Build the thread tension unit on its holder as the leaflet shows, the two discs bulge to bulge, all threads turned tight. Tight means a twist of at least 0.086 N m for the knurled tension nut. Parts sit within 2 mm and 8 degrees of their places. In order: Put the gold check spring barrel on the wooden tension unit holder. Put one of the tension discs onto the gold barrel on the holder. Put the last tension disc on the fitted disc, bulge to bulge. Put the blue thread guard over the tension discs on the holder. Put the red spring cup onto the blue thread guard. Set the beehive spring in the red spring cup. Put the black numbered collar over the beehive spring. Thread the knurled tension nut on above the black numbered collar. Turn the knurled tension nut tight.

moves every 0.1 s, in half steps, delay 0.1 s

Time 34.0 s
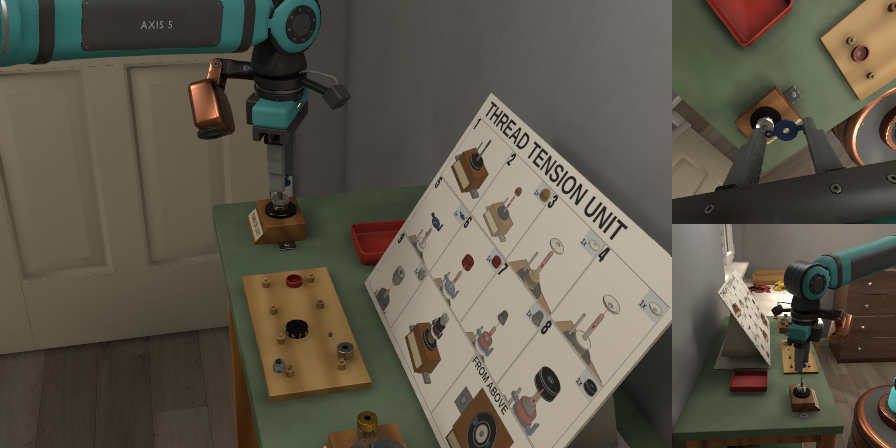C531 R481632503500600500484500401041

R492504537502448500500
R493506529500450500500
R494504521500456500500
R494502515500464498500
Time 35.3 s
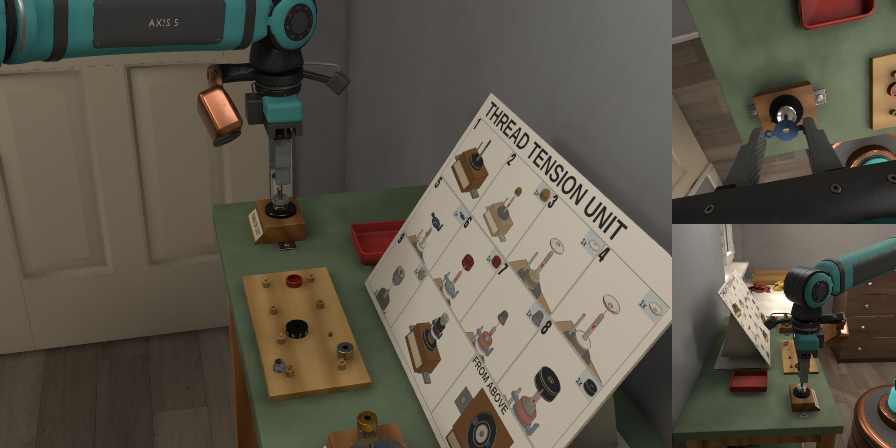C531 R480633510500600500523500403041

R496510498
R496510498
R496510500
R498512498
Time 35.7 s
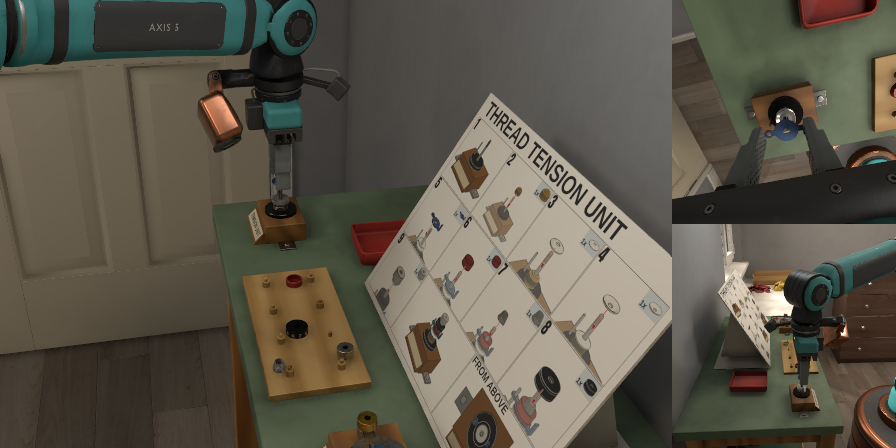C531 R480635510500600500523500403041

R498514498
R498514498
R498514498
R498516500
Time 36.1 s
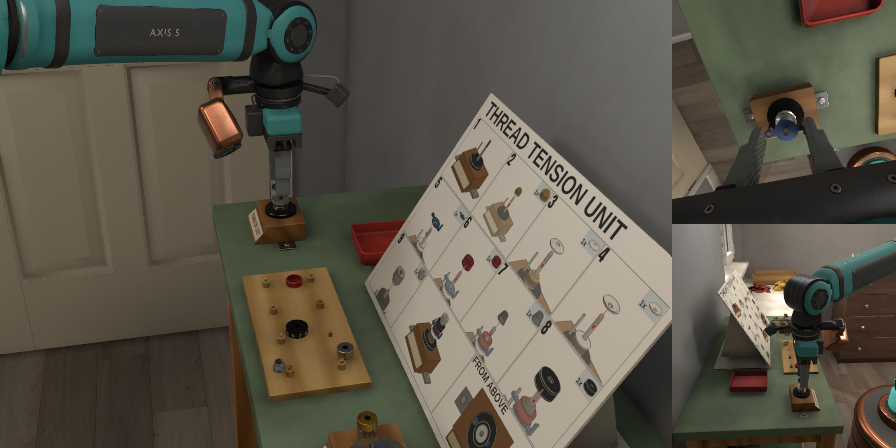C531 R480638510500600500523500403041

R498518500
R498518498
R498512498
hold
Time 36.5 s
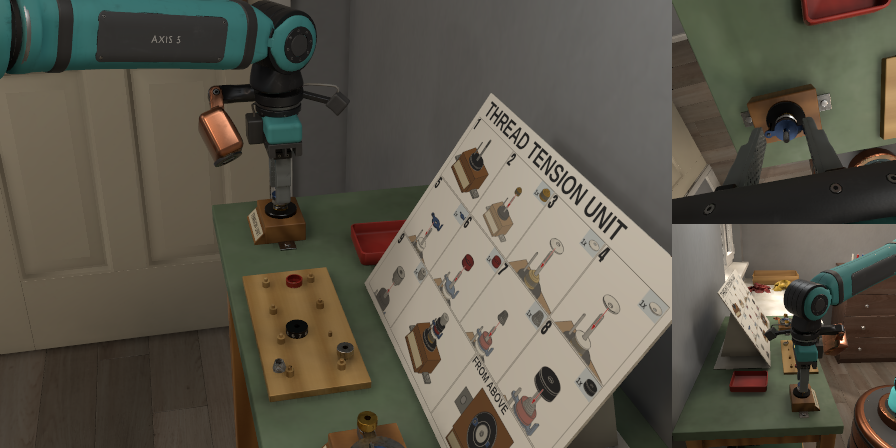C531 R480641510500600500523500403041

hold
hold
hold
R498498500500500500510
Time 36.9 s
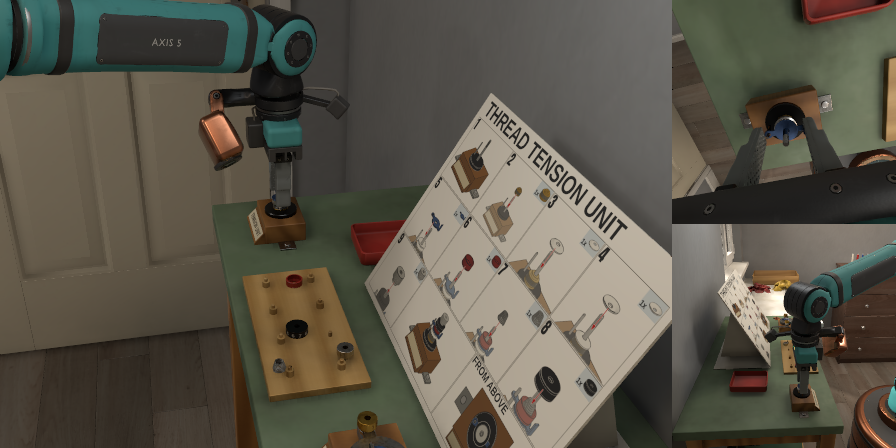C531 R480642510500600500523500403041

R498498500500500500505
hold
hold
R498480498
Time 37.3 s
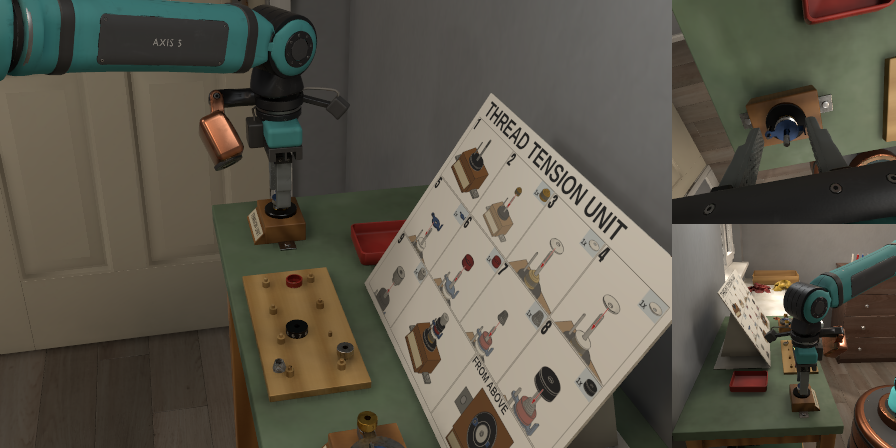C531 R480642510500600500523500403046

R498452498
R500434480500504500483
R506436446500512500500
R512462413500522500500
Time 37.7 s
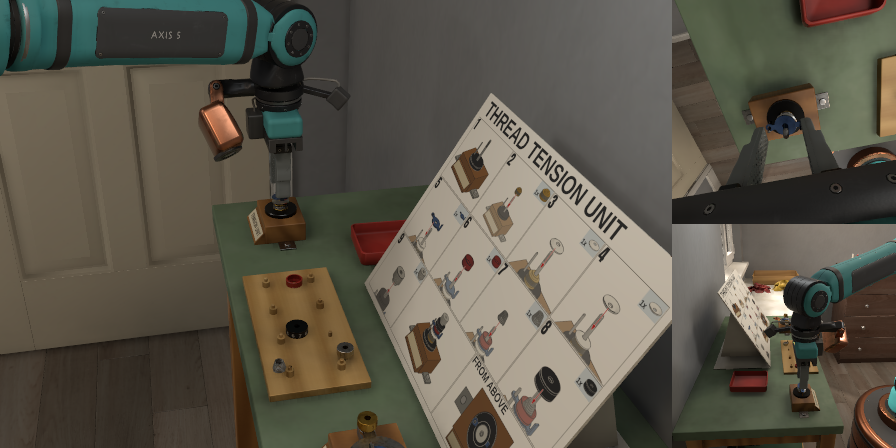C531 R480637510500600500523500403030

R517492385500534500500
R520518371500540500500
R521532368500544500500
R519540367500546500500
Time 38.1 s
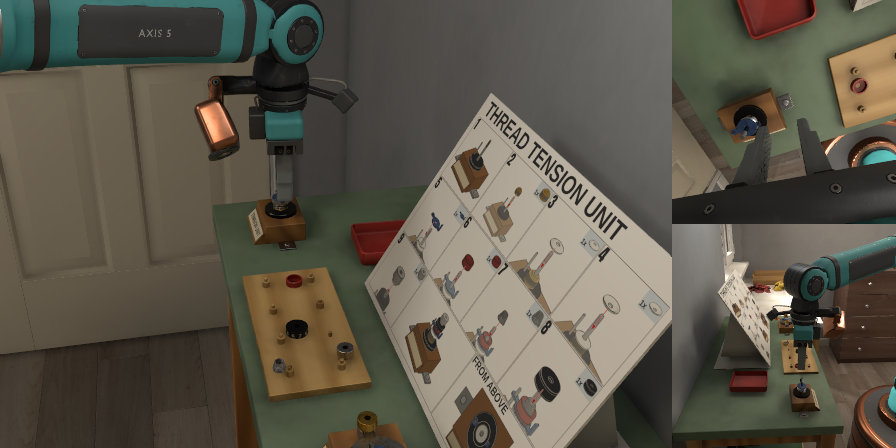C531 R483634495500600500508500400029

R519544369500546500500
R514548389498542500500
R511552421498536500500
R505546456498528500500
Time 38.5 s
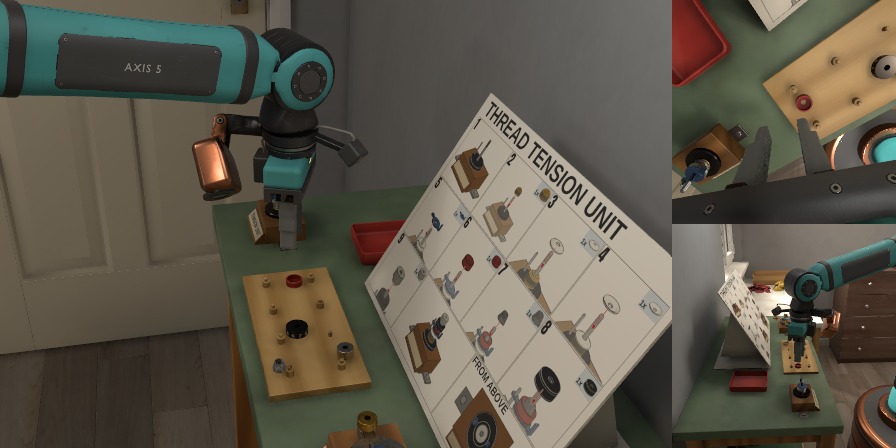C531 R486641475500600501483501401029

hold
R499514492
hold
hold
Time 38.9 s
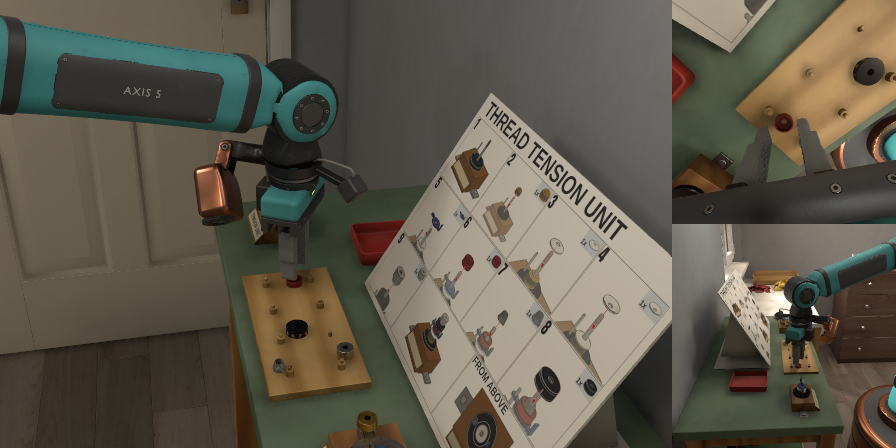C531 R487647469500600500471500404029

hold
hold
R498508500
R498518500
R498524500
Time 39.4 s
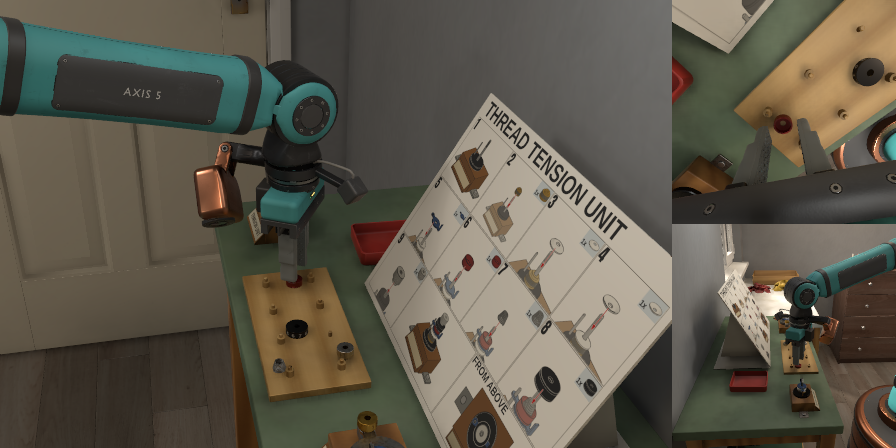C531 R487648469500600500471500404029

R498524500
hold
hold
hold
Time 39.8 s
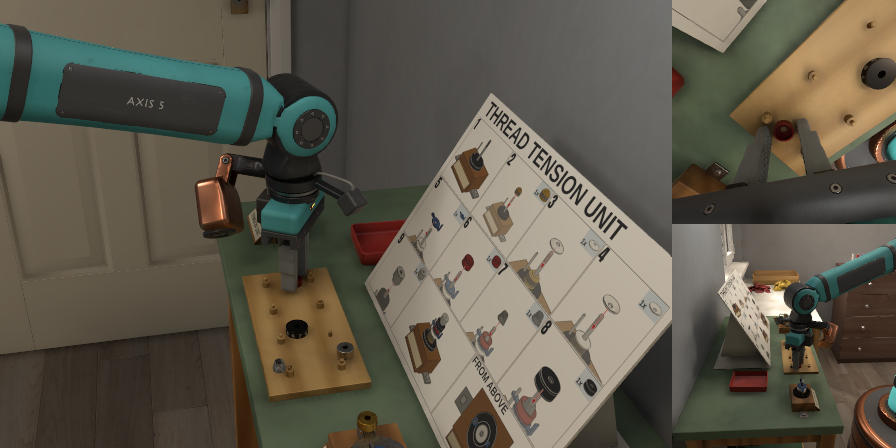C531 R487652469500600500471500404029

R498498500502500498489
hold
hold
R498498498500500500500
